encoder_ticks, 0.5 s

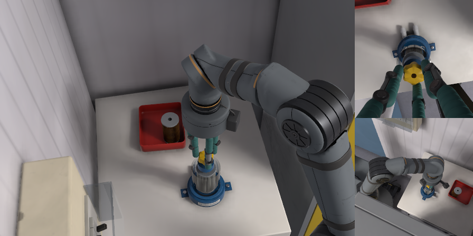R joints -2 -34 20 94 -22 79 162, 505 218 174, 0 0 -100, 52 -85 0, 35. Torso joints 793. Camera -72 317 1089, 61 -4 -79, -14 -99 -5
2023,1660,2270,3114,1793,2945,3896,35,793

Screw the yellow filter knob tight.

2029,1651,2273,3111,1793,2946,3821,46,793
